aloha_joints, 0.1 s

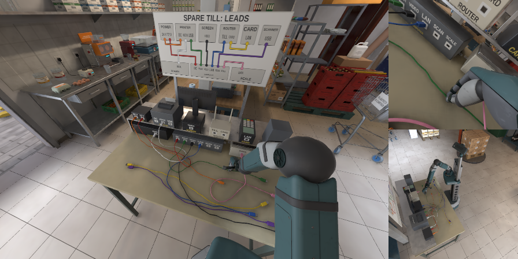R joints -28 38 118 -11 10, 512 263 15, -8 8 -99, 94 34 -5, 0, tips 15 43 124, 18 52 126, 6 44 64. Torso joints 657. Base. Head 32 42. Camera 11 217 766, 63 40 -67, 54 -84 0
[-0.487, 0.661, 2.064, -0.186, 0.177, 0.00, 0.015, 0.043, 0.124, 0.018, 0.052, 0.126, 0.006, 0.044, 0.064, 0.657, 0.000, 0.000, 0.000, 0.565, 0.734]

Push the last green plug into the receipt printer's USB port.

[-0.557, 0.678, 2.026, -0.165, 0.184, 0.00, 0.016, 0.048, 0.122, 0.018, 0.046, 0.124, 0.006, 0.045, 0.063, 0.657, 0.000, 0.000, 0.000, 0.564, 0.734]
